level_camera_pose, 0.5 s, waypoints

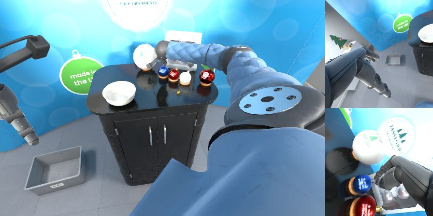R 12 427 802, 31 86 41, -38 -29 88, 0, tips 16 41 122, 24 51 125, 6 45 63, -14 43 56. L -281 239 203, 0 100 0, 81 0 -59, 96, tips 17 13 122, 29 -106 124, 6 -107 125, -18 -107 121. Head -54 44. Camera 1473, 0 70 72, 100 0 0
R503607451531586541462471588000t500500500i500500500m500500500r500500500 L430560301500600500581500441096t500500500i500500500m500500500r500500500 E500500

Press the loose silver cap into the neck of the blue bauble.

R502607448538575554459461583000t504509497i499491496r500499500
